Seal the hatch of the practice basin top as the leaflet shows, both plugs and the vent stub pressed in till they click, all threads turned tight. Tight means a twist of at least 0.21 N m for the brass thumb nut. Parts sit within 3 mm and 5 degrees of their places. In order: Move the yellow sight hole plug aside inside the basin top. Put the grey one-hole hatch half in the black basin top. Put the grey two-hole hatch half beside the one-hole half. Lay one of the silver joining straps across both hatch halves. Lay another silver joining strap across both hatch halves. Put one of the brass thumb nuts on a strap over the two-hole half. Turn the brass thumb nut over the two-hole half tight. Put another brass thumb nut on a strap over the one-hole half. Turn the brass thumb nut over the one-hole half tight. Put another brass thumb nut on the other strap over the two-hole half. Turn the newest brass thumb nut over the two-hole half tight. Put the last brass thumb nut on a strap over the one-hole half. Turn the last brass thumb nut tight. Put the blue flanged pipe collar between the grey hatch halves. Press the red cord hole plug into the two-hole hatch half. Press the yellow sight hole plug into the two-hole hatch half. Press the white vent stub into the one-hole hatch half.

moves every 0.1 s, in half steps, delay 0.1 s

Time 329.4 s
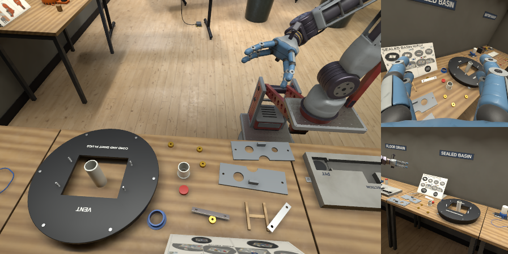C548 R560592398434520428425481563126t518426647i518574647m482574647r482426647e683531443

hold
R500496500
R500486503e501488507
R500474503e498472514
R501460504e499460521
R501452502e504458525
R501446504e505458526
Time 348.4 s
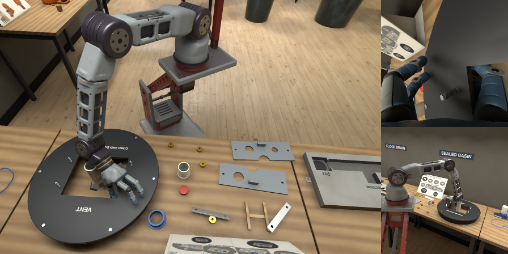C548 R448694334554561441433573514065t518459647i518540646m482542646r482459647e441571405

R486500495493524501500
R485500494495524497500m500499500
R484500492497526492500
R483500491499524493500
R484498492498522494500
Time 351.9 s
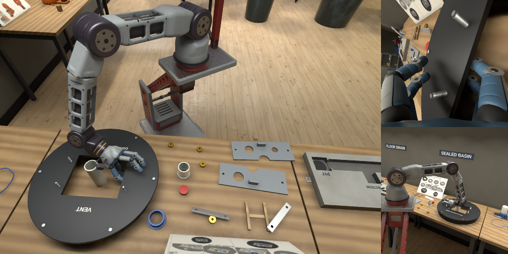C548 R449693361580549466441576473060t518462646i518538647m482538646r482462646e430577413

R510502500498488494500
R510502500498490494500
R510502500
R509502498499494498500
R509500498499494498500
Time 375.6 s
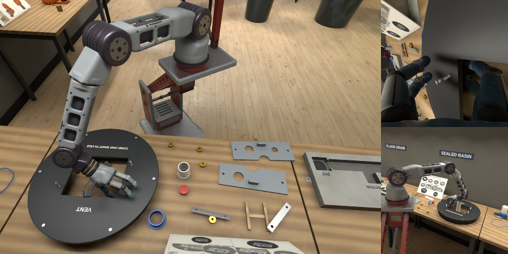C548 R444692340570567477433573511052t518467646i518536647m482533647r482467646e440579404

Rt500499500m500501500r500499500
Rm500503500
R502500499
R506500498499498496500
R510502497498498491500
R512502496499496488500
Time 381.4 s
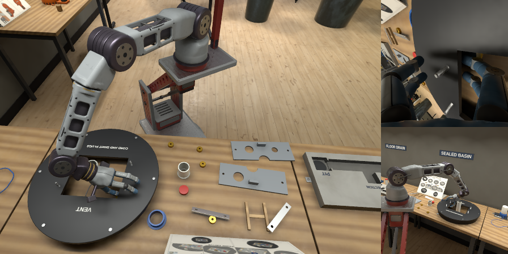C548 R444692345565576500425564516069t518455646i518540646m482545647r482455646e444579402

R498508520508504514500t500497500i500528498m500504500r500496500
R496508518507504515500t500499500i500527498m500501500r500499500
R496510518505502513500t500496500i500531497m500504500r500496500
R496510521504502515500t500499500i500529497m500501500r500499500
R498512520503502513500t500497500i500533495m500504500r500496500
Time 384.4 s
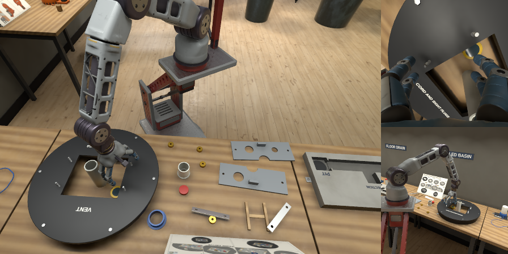C548 R435683361508599508452511413111t519436647i518564647m482564647r482436647e459544406

R477508487493444513500t500499500i500502500m500502500r500498500
R478514482495454514500t500495500i500505500m500505500r500495500
R482520484495464514500t500498500i500501500m500502500r500498500
R485526484494472512500t500495500i500504500m500504500r500496500
R490526490493482511500t500494500i500506500m500506500r500494500
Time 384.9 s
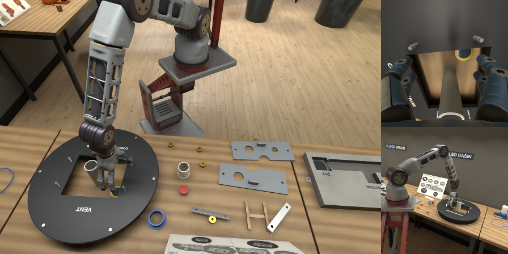C548 R429687357494600504488503401120t519432647i518568647m482568647r482432647e460547404

R492524493496488508500
R496516498497494505500
R497508500
hold
hold
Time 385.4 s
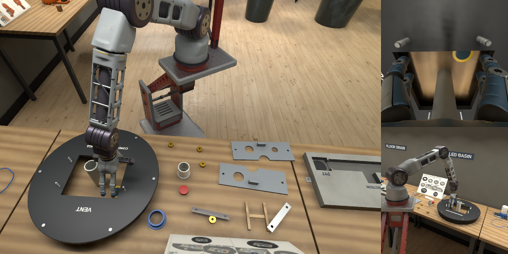C548 R428690357490599501494500400126t519426647i518574647m482574647r482426646e460549403

hold
R500514500
R499526498
R500534497
R499530496
R501530494
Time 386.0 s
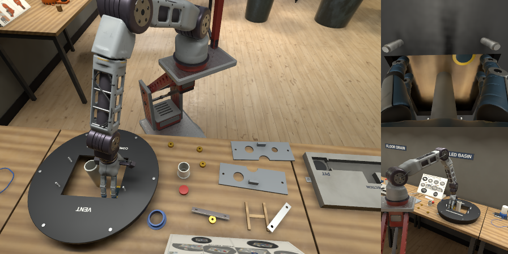C548 R428696356490599501494500400126t519426647i518574647m482574647r482426647e459553401

R501526492
R501524492
R501518494
R500512500
R500504500
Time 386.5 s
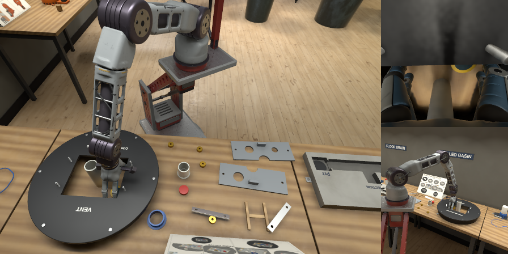C548 R428701355490599501493500400126t519426647i518574647m482574647r482426647e458558399

hold
Rt500502500i500498500m500498500r500502500
R500500500t500503501i500495502m500495502r500505502
Rt500511503i500483505m500484505r500517505
Rt500501499i500499499m500499499r500501499
Rt500506501i500491502m500490502r500510502
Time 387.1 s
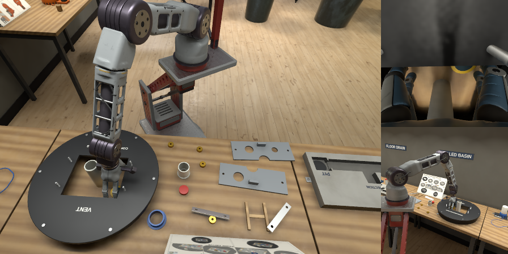C548 R428701355490599501493500400114t519434649i518564650m482564650r482437650e458558399

Rt500495498i500508497m500508497r500492497
Rt500502500i500498500m500498500r500502500
Rt500509502i500486502m500487502r500514502
Rt500501499i500501498m500501498r500498498
hold
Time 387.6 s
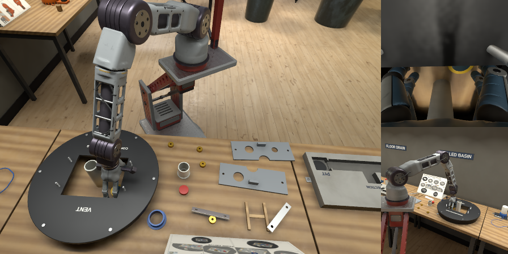C548 R428701355490599501494500400104t519438649i518558650m482558650r482442650e458558399

Rt500497498i500509497m500509497r500492497
Rt500499499i500503499m500502499r500498499
Rt500506501i500491502m500491502r500509502
Rt500501500i500498500m500498500r500501500
Rt500502499i500501499m500501499
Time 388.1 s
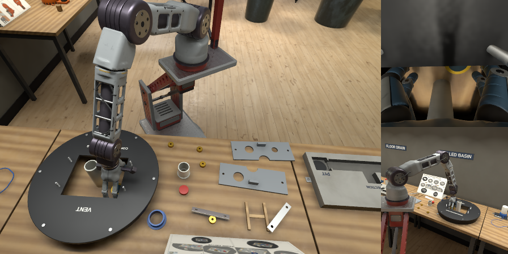C548 R428701355490599501494500400108t519437648i518562648m482561648r482439648e458558399

Rt500501499i500501499m500501499r500499499
Rt500502500i500497500m500497500r500504500
Rt500510502i500483502m500482502r500517502
Rt500502500i500499500m500499500r500501500
Rt500501499i500500499m500500499r500499499
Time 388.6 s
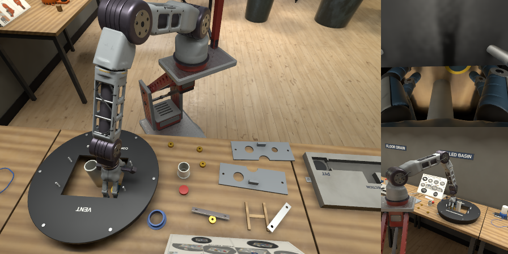C548 R428701355490599501494500400095t519443648i518555648m482554648r482446648e458558399

Rt500502500i500497500m500497500r500503500
Rt500511501i500482501m500482501r500518501
Rt500500499i500500499m500500499r500500499
Rt500501499i500501499m500501499r500499499
Rt500497499i500505498m500506498r500494498
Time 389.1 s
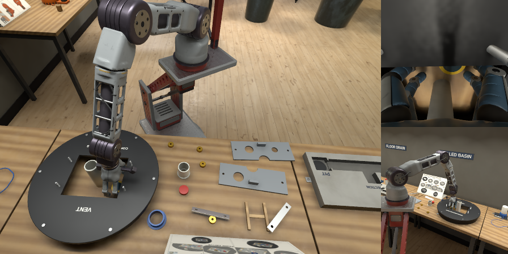C548 R428701355490599501493500400091t519445647i518552648m482552648r482448648e458558399

Rt500499500i500501499m500500499r500500499
Rt500506501i500491500m500490500r500510500
Rt500504500i500499500m500499500r500501500
Rt500505500i500497500m500497500r500503500
Ri500501500m500503500r500497500
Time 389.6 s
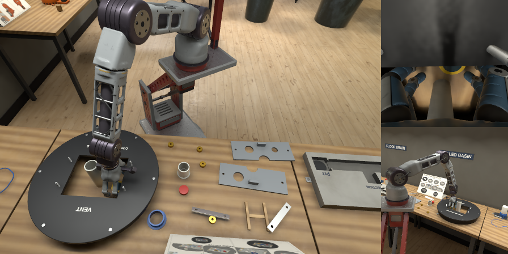C548 R428701355490599501494500400083t519450647i518549647m482549647r482451647e458558399

Rt500499500i500499500m500499500r500501500
R500500497t500502500i500498500m500498500r500502500
Rt500503500i500495500m500495500r500505500
Rt500511499i500484499m500484499r500516499
Rt500502500i500499500m500500499r500500499
Rt500506500i500492500m500492500r500508500
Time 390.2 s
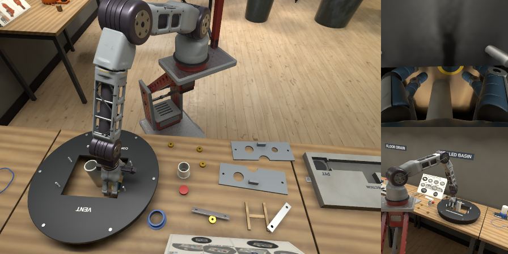C548 R428701354490599501494500400066t519457646i518540646m482539646r482461646e458558399

Rt500499500i500504500m500504500r500496500
Rm500503500r500497500
Ri500504500
hold
Rm500501500r500499500
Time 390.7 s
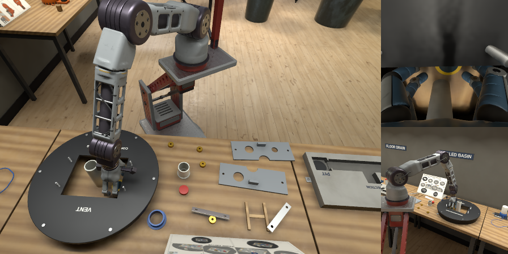C548 R428701354490599501494500400071t519456646i518544647m482544646r482456646e458558399

Rt500501500i500499500m500499500r500501500
R499500498t500507500i500490500m500490500r500510500
Rt500501500i500499500m500498500r500502500
Rt500504500i500494500m500494500r500506500
Rt500499500i500502500m500502500r500498500
Rt500501500i500498500m500498500r500502500
Rt500506499i500491498m500491499r500509499
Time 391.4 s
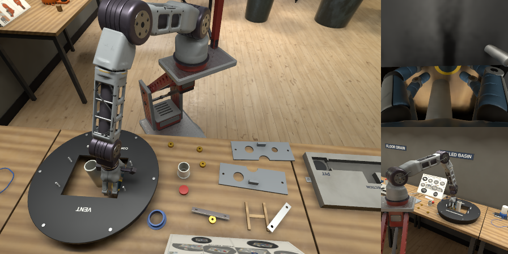C548 R428701354490599501494500400063t519460647i518539647m482539646r482461646e458559399

R502500499t500503500i500497500m500497500r500503500
Rt500503500i500496500m500496500r500504500
Rt500501501i500501501m500501501r500499501
hold
Rt500501500i500501500r500499500
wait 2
Rt500504500i500496500m500496500r500504500
Rt500507500i500492500m500493500r500507500
Rt500510500i500489500m500490500r500510500
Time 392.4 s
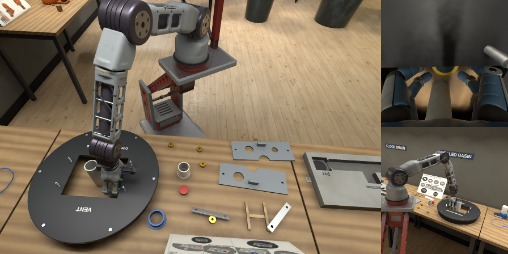C548 R428701354490599501494500400051t519467647i518534647m482533647r482467647e458559399

Rt500502500i500497500m500497500r500502500
Rt500507498i500489497m500490497r500509498
Rt500514495i500480493m500483493r500517494
Rt500518494i500475491m500478492r500522492
Ri500476492m500485494r500516494
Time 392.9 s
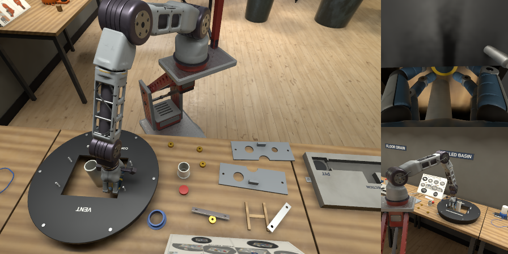C548 R428701354490599501494500400041t519471646i518529646m482517643r482483643e458559399

Rt500520494i500472491m500490497r500510497
Rt500515497i500479495m500501502r500499502
R500502500t499516496i500478494
Rt499518495i500475492m500500501r500500501
Rt499520494i500472491m500497500r500502500
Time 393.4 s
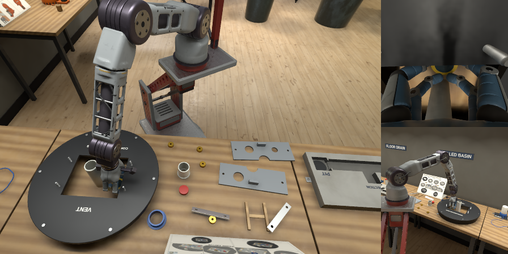C548 R428701354490599501493500400041t519472647i518529647m482511642r482489642e459558399

R500502500t499521493i500471490m500496499r500503499
R500498500t499520494
R500494500i500472490
R497488500500502500500t500517495i500476493m500500501r500499501
R496486501t500515496i500480494m500504502r500495502
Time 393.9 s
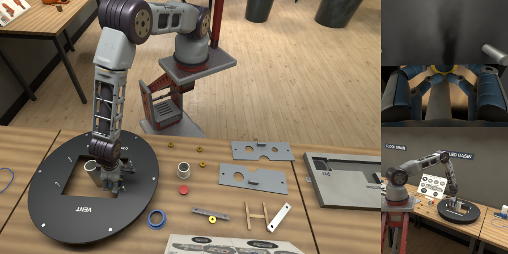C548 R428700354490599501493500400041t519472647i518528647m482510642r482490642e459557399

R493484501i500479494
R493484501t499516495i500478493m500503501r500496501
R493484501i500479493r500503498
R496488501
hold
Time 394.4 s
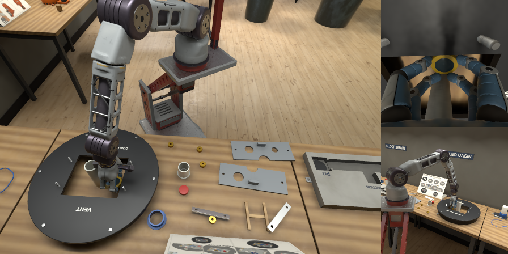C548 R426696354490599501493500400041t518472647i518529647m482513643r482487643e458555400

hold
hold
R500492500
R500482500t500514496m500499500r500502500
R498470501
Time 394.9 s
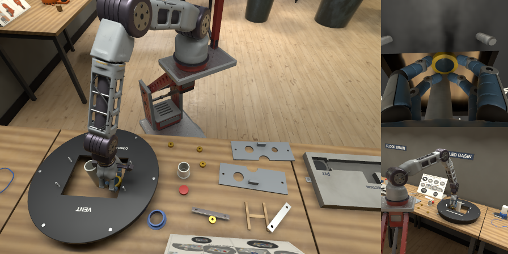C548 R426694354490599501493500400041t518472646i518529647m482513643r482488642e458553401

R498464501500498500500
R499456506501498502500
R500456510501500504500
R502456519501502504500
R505460532501504504500
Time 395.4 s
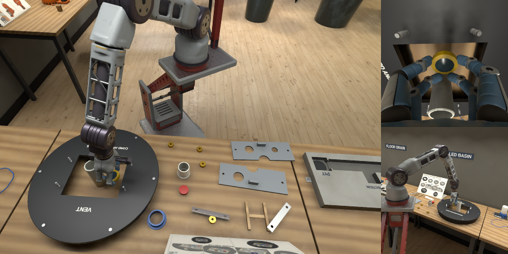C548 R426684356488599501493500400041t518472646i518529647m482513643r482488643e461544405

R505468549501510504500
R505478562501516507500
R504488573502528506500
R502494577502538503500
R499500580504552502500
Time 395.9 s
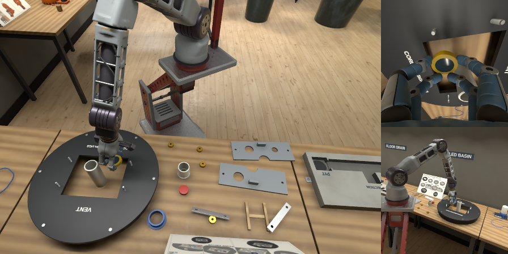C548 R427679372484599505474501403041t518472646i518529647m482513643r482488643e462535411

R498504578504562502500
R498506578504570502500
R496508576504574502500t500516496i500477493m500499499r500503499
R495508575504574505500t500517495i500475492m500496498r500505498
R495508572505570506500t500519494i500472490m500494497r500507496
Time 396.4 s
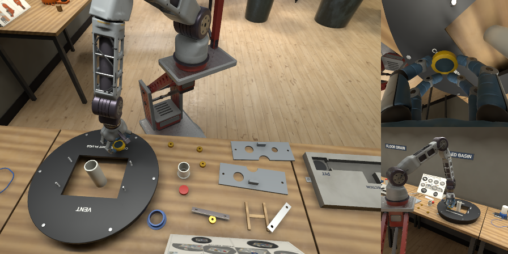C548 R427680392488598516424502435041t519472647i518529647m482512643r482488643e457532416

R497510561505558506500t500520493i500471489m500494497r500508496
R498514542505544503500m500495498
R498516524504524502500t499517495i500476492m500499500r500503499
R499514508501510502500t499514496i500480494m500503501r500499500
R501510502
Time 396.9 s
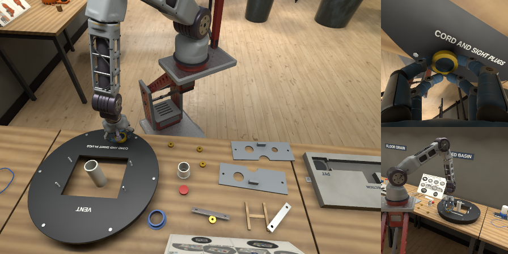C548 R427683402492597523407500464041t519472646i518529647m482511642r482490642e453534417

Rt500515496i500478494
Rr500499501
hold
hold
R500504500497500500500t499514496m500497499
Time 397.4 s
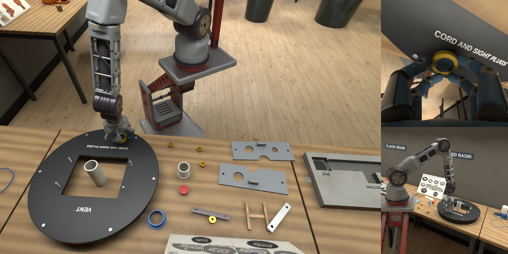C548 R427684402491597523407500464041t519472646i518529647m482513643r482489643e453535416

R498508501496500498500
R498510501495500497500
R498508501496500498500
R500504500497500500500
R500502500
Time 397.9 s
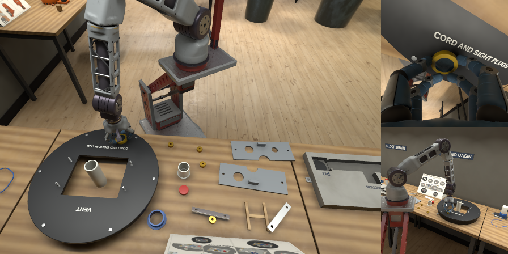C548 R427686402493598520407500464041t519472646i518529647m482512642r482489643e452535417

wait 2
Rt500507499i500489498m500499500
Rt500499500i500499500m500499500
Ri500501500m500501500
Rr500499500
Rt500500499i500501500m500502500r500498500
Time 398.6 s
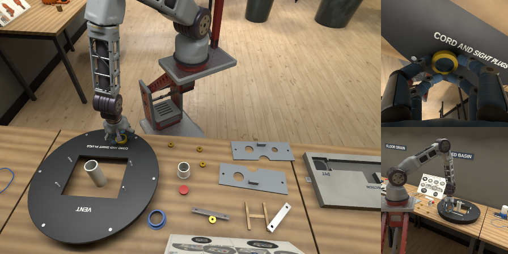C548 R427686402493598520407500464045t519470647i518531647m482512642r482489642e452535417

Rt500499500m500502500r500497500
Rt500495500i500504500m500507501r500492501
Rt500491500i500509499m500519503r500480503
Rt500491500i500510500m500524504r500478504
Rt500495500i500506500m500518503r500482503
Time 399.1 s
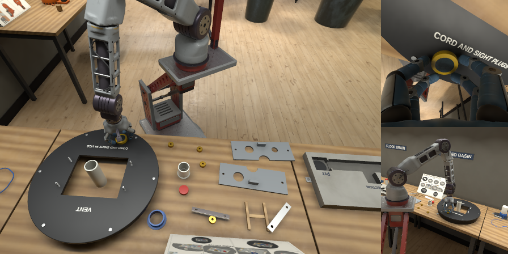C548 R427686402493598520407500464060t519462646i518538647m482527645r482473645e452535417

Rt500499500i500501500
Rt500502500i500498500
Ri500497500r500498500
Rm500501500
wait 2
R500490500497500500500
